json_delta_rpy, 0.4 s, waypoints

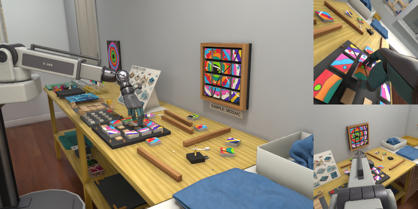R 629 -241 865, 1 0 -100, 28 -96 0, 46, tips 15 15 122, 24 75 123, 6 76 123, -8 29 65, -17 31 57. Base. Camera 448 -1497 1289, 21 94 -26, 97 -23 -4

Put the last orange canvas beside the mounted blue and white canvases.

{"arm": {"position": {"x": 0.6, "y": 0.0, "z": -3.8}, "rotation": {"roll": 0.3, "pitch": 0.0, "yaw": 0.1}, "grip": 0.33, "thumb": {"thumb_x": 2.6, "thumb_y": 25.1, "thumb_z": -6.5}, "index": {"index_x": -1.4, "index_y": -14.4, "index_z": -2.1}, "middle": {"middle_x": -0.6, "middle_y": -12.9, "middle_z": -3.6}, "ring": {"ring_x": 0.0, "ring_y": -0.2, "ring_z": -0.6}, "little": {"little_x": 0.8, "little_y": 0.2, "little_z": 0.8}}, "base": {"forward": 0.0, "left": 0.2, "turn_left": 0.0}}
